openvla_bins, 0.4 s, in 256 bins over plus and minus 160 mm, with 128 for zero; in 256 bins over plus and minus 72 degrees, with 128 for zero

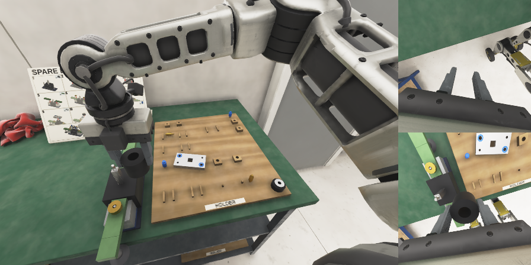R -145 62 347, 1 77 64, 100 -6 6, 53. L -495 212 182, 0 77 64, 95 20 -24, 36. Base. Head -20 40. Camera 1258, 0 -76 -65

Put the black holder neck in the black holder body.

83 128 115 128 121 122 100 128 128 128 128 128 128 83 128 128 128 128 128
